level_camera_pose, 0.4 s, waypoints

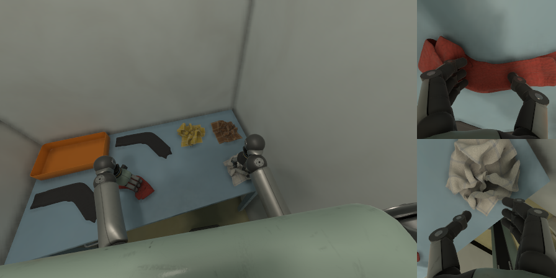R 176 720 329, -1 100 1, 90 1 -44, 57, tips 0 -38 145, 23 37 147, 0 37 147, -23 37 147. L -420 804 275, 3 100 -1, -98 3 21, 78, tips 0 50 145, 23 -43 146, 0 -46 146, -23 -43 146. Base. Head -9 54. Camera 1625, 0 81 58, 100 0 0
R544680332499600501590501456057t500500500i500500500m500500500r500500500 L395701319503600499402503521078t500500500i500500500m500500500r500500500 B500500500 E500500

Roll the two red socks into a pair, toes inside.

R544680332499600502589501455057 L396702319503600499402503521092t500506500i500493500m500493500r500495500
